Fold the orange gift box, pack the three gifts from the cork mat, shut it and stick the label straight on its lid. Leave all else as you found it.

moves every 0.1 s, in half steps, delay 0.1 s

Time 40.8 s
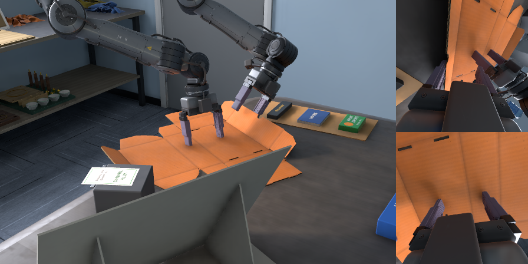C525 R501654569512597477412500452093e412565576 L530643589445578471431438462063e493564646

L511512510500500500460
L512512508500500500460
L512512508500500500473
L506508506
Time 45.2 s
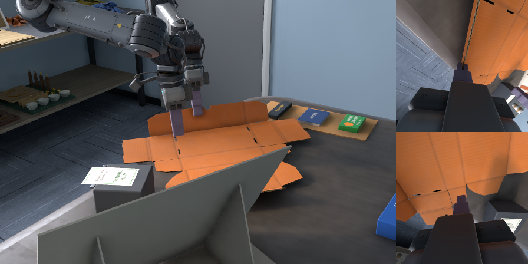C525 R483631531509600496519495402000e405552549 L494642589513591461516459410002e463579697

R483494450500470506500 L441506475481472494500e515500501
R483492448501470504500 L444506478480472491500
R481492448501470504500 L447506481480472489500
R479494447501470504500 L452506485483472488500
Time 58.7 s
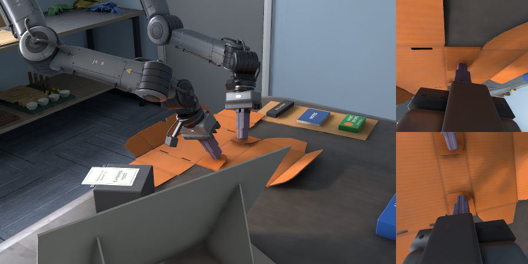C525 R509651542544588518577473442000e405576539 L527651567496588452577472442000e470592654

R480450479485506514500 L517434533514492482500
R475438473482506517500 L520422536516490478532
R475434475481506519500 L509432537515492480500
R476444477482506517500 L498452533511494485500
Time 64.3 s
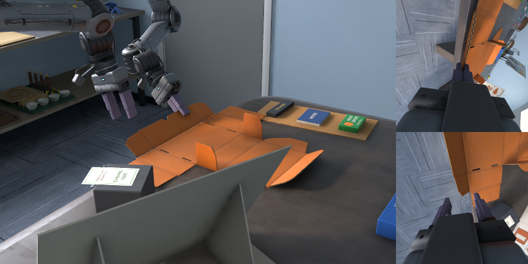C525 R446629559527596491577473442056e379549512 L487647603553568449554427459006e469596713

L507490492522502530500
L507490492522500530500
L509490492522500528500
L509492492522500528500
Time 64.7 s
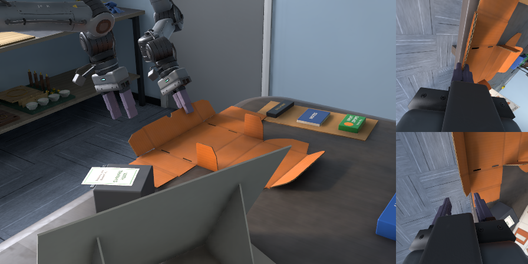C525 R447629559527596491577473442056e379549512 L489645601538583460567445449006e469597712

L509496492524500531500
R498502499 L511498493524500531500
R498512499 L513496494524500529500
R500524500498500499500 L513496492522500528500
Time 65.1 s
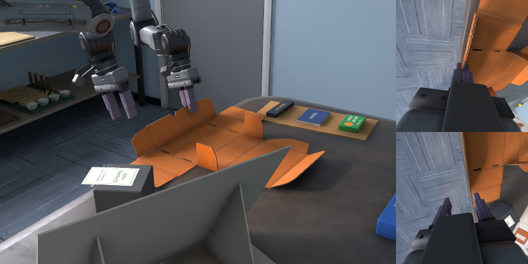C525 R446629559527596491577473442056e379549512 L491644599517595476576471442006e448604698

R500536500 L513498492522500530500
R497544501 L511498491520500528500
R497544501499500497500 L504498493513500517500
R497540503
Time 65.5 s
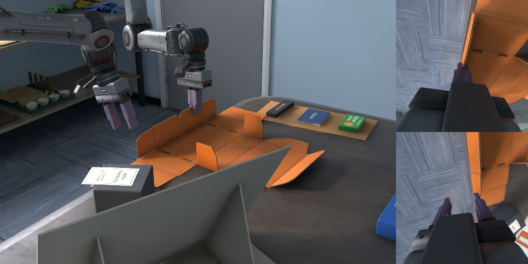C525 R446638559527596490577472442056e377553513 L494643597497600491580496439003e444604678

R495532503
R500522500
R516510490504500506500
R529502482509500511500
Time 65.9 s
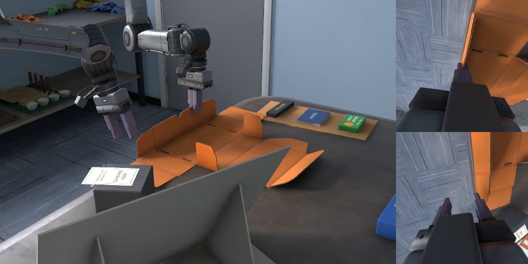C525 R446644559527596490577472442056e375556514 L493643598497600491580498440003e445603676

R537498476512500514500
R537500476513500517500e546488502
R537498476512502516500e549486503
R539498477512502516500
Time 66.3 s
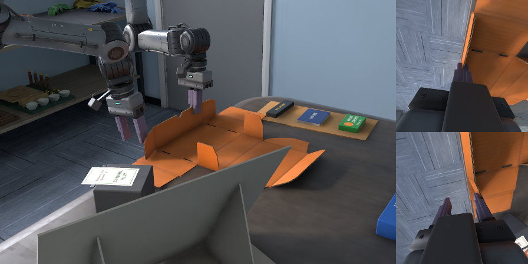C525 R454644554516599499579486440055e383554515 L494643597497600491580497440003e445603676

R538498485510500514500
R535498497508500509500
R533500515504500506500
R531500529
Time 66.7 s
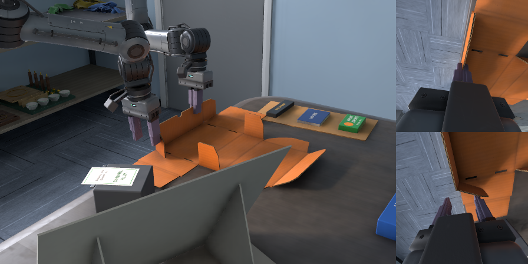C525 R462644552507600506579498439056e393553517 L494643597497600491580497440003e445603676

R530500537
R527500538
R527500538
R524500537500500500460
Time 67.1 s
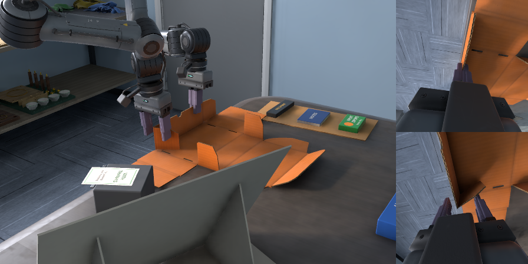C525 R469644561506600506579499439056e404555522 L494643598497600491580497440003e445603676

R512500527500500500460
R501500515501500498460
R497500510e504492499
R498500508500500500460e509486499
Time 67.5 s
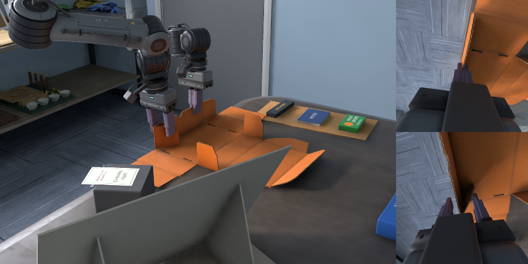C525 R471644565507600506579498439040e406556524 L494643598497600491580497440003e445603676

R499500508500500500467e509488499
R498500508e507492498
Re506494500
hold
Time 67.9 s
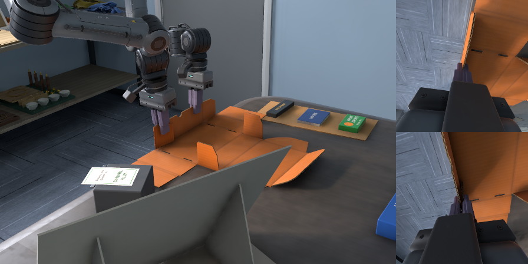C525 R471644566507600505579497438010e408553523 L494643598496600492580499440003e445603676

hold
R499500504501496503540
R499500504501496503540
R499500504501496503540
R499500504501496503540
R499500502502498501538
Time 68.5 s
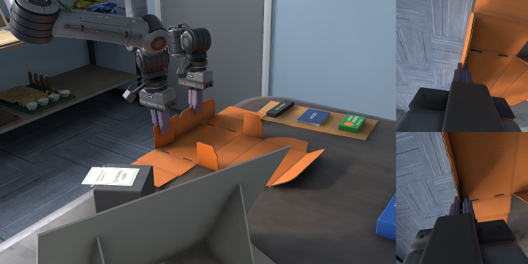C525 R471644566507600505579497439018e408553523 L493643598496600492580498440003e445603676

hold
L500500500
hold
hold
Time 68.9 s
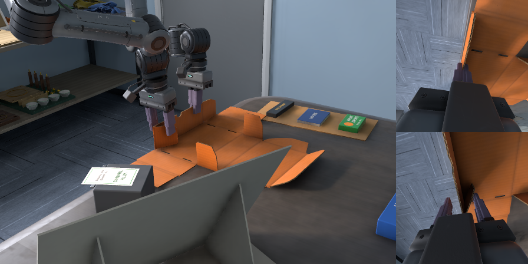C525 R471644566507600506579498439056e408553523 L494643598497600492580498440003e445604676

hold
R499498496499502502500
R493488477496512507500e509478497
R488478460492522510500e515462492
R491470457492528510500e512458489
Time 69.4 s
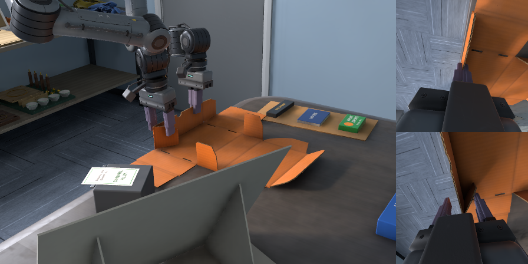C525 R470643564505600504577499436056e409551523 L494643598497600492580498439003e445603676

R493468464496532507500e508458488
R505470470497534501500e506460489
R515476473498534499500e506468494
R527486475501536498500e507480498
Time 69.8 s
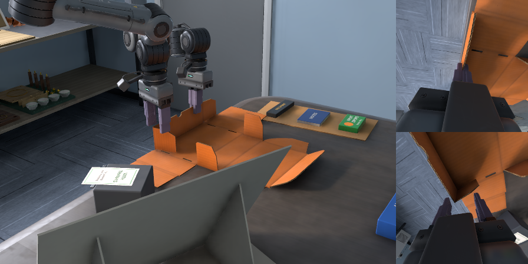C525 R469636556501600500559500420056e411542520 L494643598497600491580498440003e445603676

R536494474500536494500
R538498473500536494500
R540498473500536494500
R540500473500534494500 L500500500501500503500
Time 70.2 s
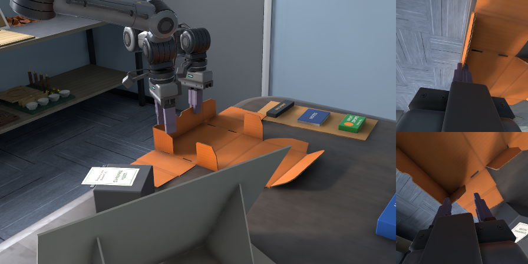C525 R476634550504600499535498406056e412540521 L494643598497600492580498440003e445603676

R540500473500534494500
R539498471497536495500
R541498471497536495500
R541498471500536494500
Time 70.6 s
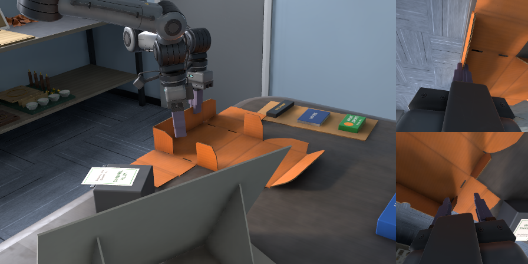C525 R485634544508600497507497400056e415541523 L494643597496600492580498440003e445603676

R539498471500536494500
R538498473498536493500
R538498473498536493500
R538500473500534494500
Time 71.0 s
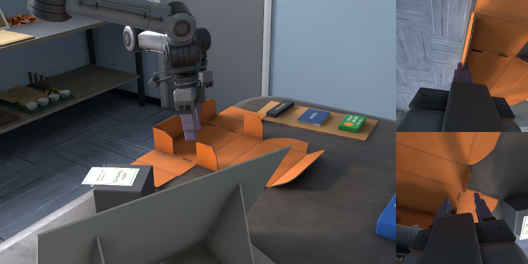C525 R494634537511599494479496402056e419542526 L494643598496600492580498439003e445603676

R538502473500534494500
R533512475500534494500
R526524477499532496500
R519536481501528496500
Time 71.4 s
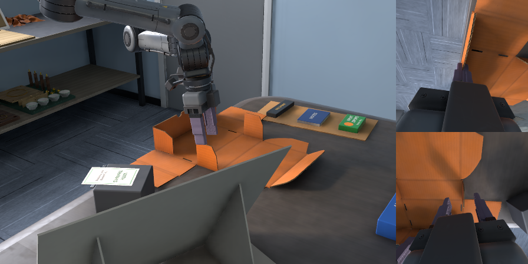C525 R503635531514599491454498411056e424544531 L494643598496600492580498439003e445603676

R511540485501522496500
R502526492501512498500
hold
hold
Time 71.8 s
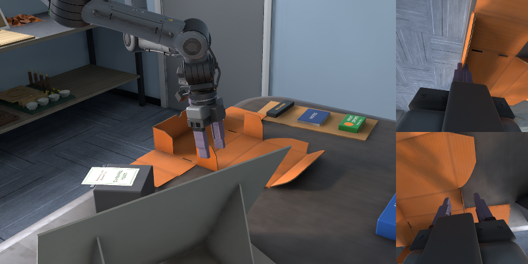C525 R505642528514598490439500420056e427548536 L494643598496600492580498439003e445603676

hold
R503516499501500503468
R504530499503500503500
R504532501503500503500
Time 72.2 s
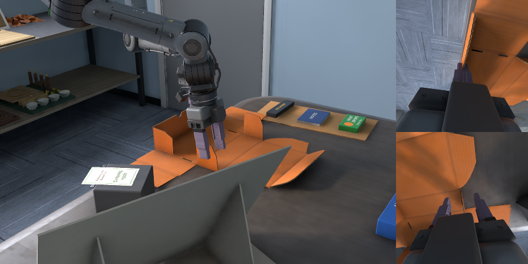C525 R506643528513599490439500421056e428548538 L494643597496600492580498440003e445603676

R503524499
R503514499
hold
hold
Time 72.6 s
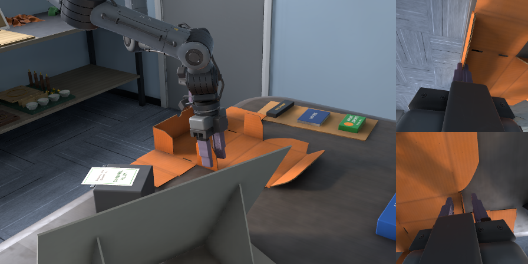C525 R506649528512599491439500421037e431550543 L494643598496600492580498440003e445603676

R498500499500500500476
hold
R500500500
hold
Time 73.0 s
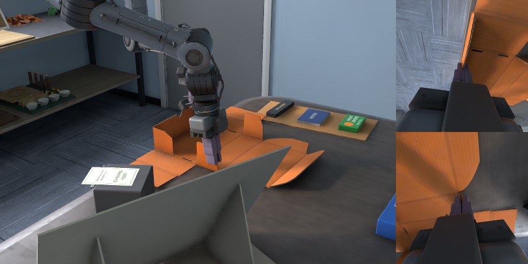C525 R506649528512599491439500420006e431550543 L494643597496600492579498439003e445603676

hold
R495496503492500491500
R492488506485500482500
R485484506482500477500e426522438
R487484508481500473500e425520446
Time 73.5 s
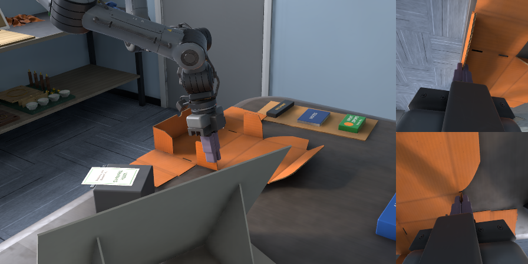C525 R506647528518597485439499421006e425551536 L494643598496600492579499439003e445603675

R486484512480500470500
R482486515480500472500
R477490520480500472500
R470494528481498473500
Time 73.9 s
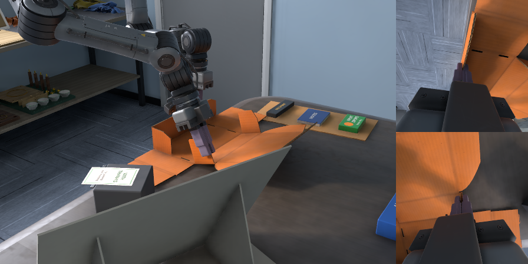C525 R502644530537588470439499421006e409555525 L493643598495600493579500438003e445603675

R460502538486498479500
R457512543492498487500e473502487
R457526543496498492500e485502493
R457544543501496498500
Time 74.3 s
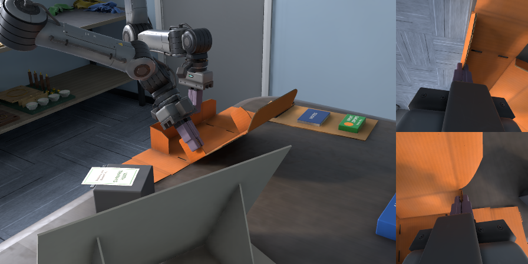C525 R495642535552575458438500422007e400555521 L493643598494600494578501437003e445603675

R454560546503494503500
R461568536501492504500
R479558518
R496532505501498503500
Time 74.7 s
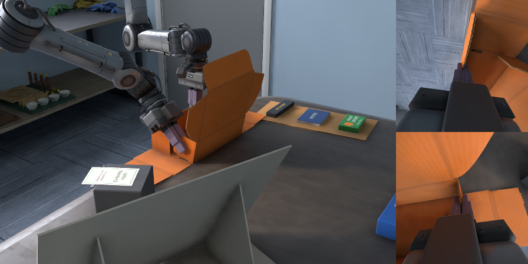C525 R487648542554572457438500421007e398557521 L493643598495600493579500438003e445603675

L503500499
hold
hold
L499500502500500500500
hold
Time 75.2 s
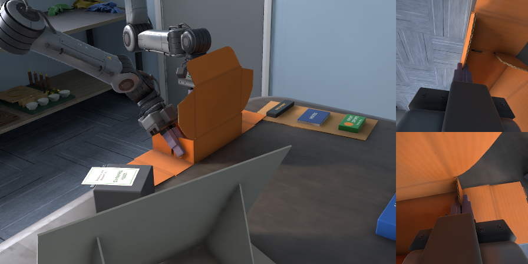C525 R487650543554573458438500421007e398558521 L493643598495600493579499439003e445603675

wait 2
L502500501500498500540
L502500501498498499540
L503498499499498497540
L503498499499498497540
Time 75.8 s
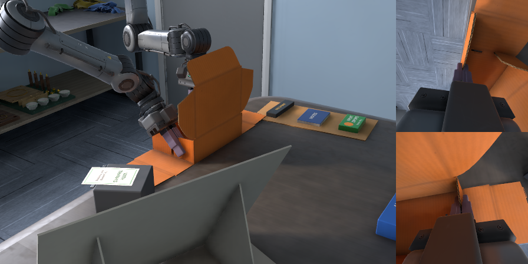C525 R487650543554573458438500421007e398558521 L493643598495600493579499438004e445603675

L502500501498498499540
L499502504500498500531
hold
hold
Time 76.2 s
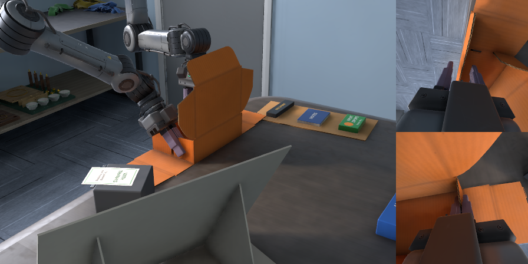C525 R487650543554573458438500421007e398558521 L494643597496600492580498439042e445603676

hold
hold
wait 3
L499498502
L502490507
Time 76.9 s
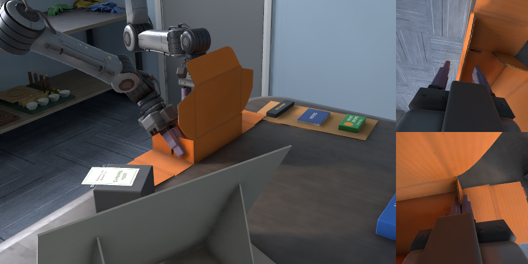C525 R487650543554573458438500421007e398558521 L494643597496600492580498440056e445603676

L505472518500502500500
L505460531
L505460537499502497500
L500470544494502494500
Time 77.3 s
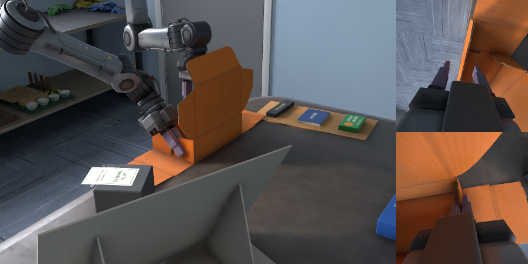C525 R486650543554573458438500421007e398558521 L494638601496600492579498439056e445603677

L494486557488502486500
L489498566484500478500
L489504566481500475500
L493512554483500480500
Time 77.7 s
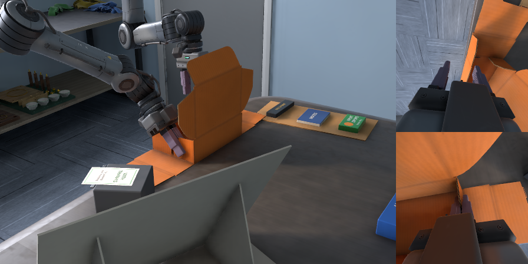C525 R486650543554573458439500421007e398558521 L493633613507598483577484439056e438604692

L498528537491500489500
L504542520496500494500
L506546513
L511538504502500501500
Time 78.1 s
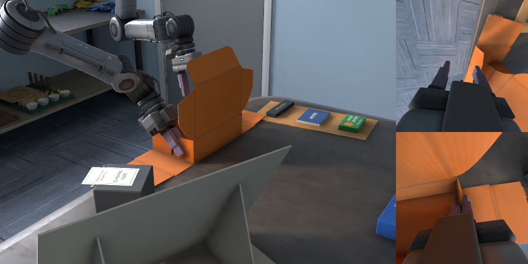C525 R487650543554573458438500421007e398558521 L493639621517595475575471441056e428601705

L521520488508500509500
L528504478510500514500
L531498470512500514500
L532498473514500515500
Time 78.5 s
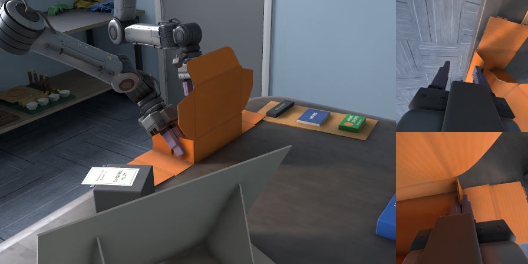C525 R486650543554573458438500421007e398558521 L497644619512597479576478440056e430603697

L533498471514500515500
L529498469512500514500
R499520502 L521498469511500512500
L509498467508500509500
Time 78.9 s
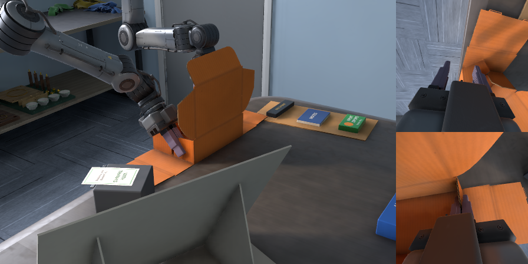C525 R487650543554573458438500422007e398558521 L504644612500599489578493438056e441604682

L490500465
L476502465
L469502465
L469500467
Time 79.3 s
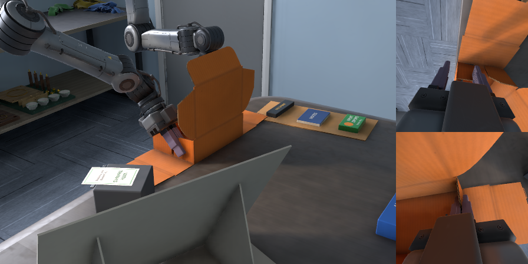C525 R487650543554573458438500421007e398558521 L503644604496600492578498438056e446603676

L469500467
L471500474499500502460
L479500487499500502460
L488500498500500500460
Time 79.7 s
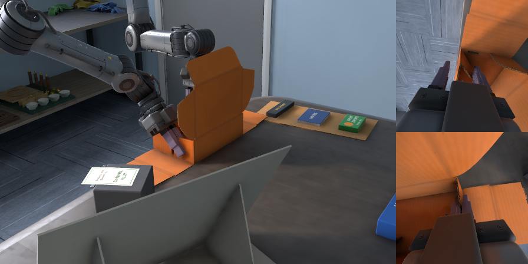C525 R487650543554573458438500421007e398558521 L496644597496600492578498438056e447603674

L491502503
L489502503500500500460
L491502503500500500466
L493502502
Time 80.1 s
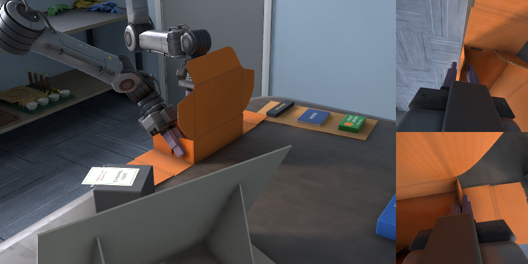C525 R487650543554573458438500421007e398558521 L493644596496600492578498438019e446603675

hold
hold
hold
L495500503501504503540
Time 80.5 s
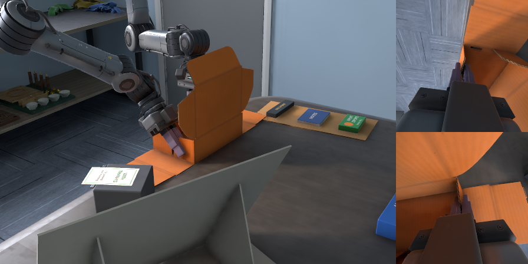C525 R487650543554573459439500421007e398558521 L493644596497600492579497439010e446603676

L497500503501504503540
L497502503501504503540
L497502503501504503539
L497500501
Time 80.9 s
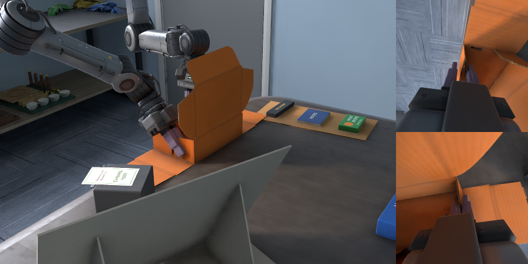C525 R487650543554573459439500421007e398558521 L493644596497600492579498439031e446603676

hold
hold
hold
hold
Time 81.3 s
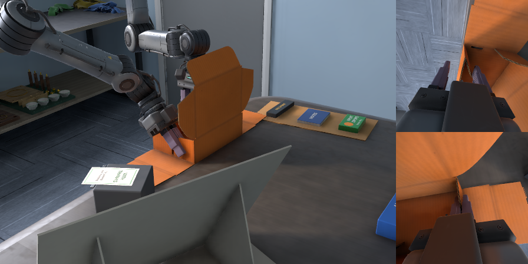C525 R487650543554573459439500421007e398558521 L493644596496600492578498438056e446603675

hold
L506496506503504499500
L524486516508514494500
L536478524511524493500
L537472522508528494500e520496492
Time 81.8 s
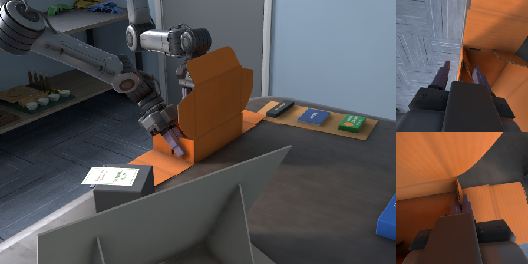C525 R487650543554573459439500421007e398558521 L495642597498600495575499434056e449603675

L530470518506532496460
L527472513502532494460
L529480516501532492460
L529494522500530487460
